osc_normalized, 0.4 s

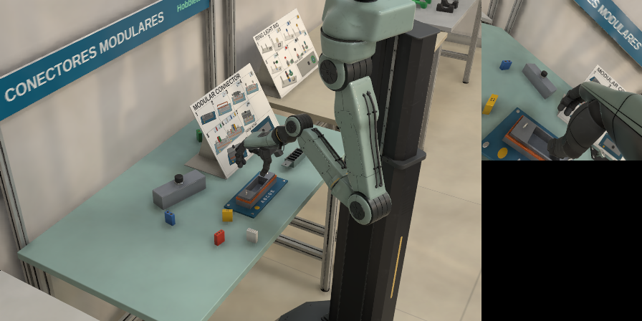R 159 -317 125, 3 -18 -98, 42 -89 18, 63, tips 19 15 149, 31 97 150, 8 97 150, -14 49 79. Base. Camera 1215 1142 1335, -47 -69 -55, -82 57 -1

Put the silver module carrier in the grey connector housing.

[-0.179, -0.169, 0.038, -0.112, -0.010, -0.018, -0.10, 0.000, 0.000, 0.000, 0.000, 0.000, 0.000, 0.000, 0.000, 0.000, 0.000, 0.000, 0.000, 0.000, 0.000, 0.000]
